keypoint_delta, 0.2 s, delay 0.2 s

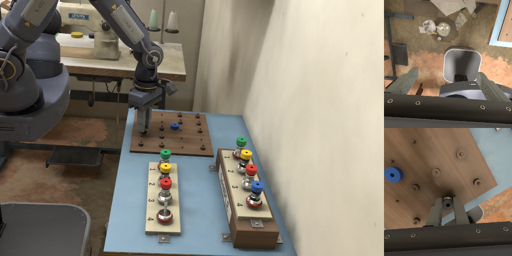R -85 564 1079, 0 100 0, -45 0 -89, 20. L -201 328 1465, 0 100 0, 9 0 -100, 110. Base. Camera 1451, 5 46 89, 99 -11 0

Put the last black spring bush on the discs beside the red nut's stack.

R505439474497501495505501504 L499500500501500500501500500
